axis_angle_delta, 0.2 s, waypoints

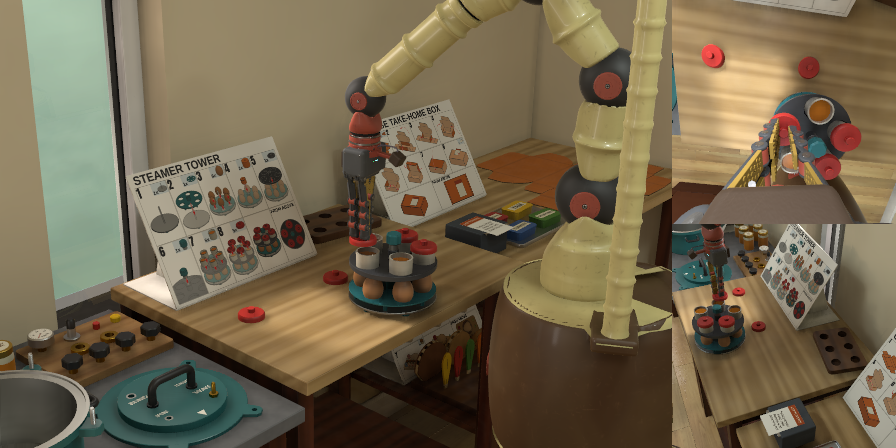R 480 -66 175, 1 0 -100, -34 -94 0, 14. Base. Camera 75 1824 928, 22 -91 -36, -97 -24 0

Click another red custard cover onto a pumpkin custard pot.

position: -1.1 0.2 -0.8; rotation: 0.15 0.99 -0.03 0.5; gripper: 0.6
base: 0.0 0.0 0.0
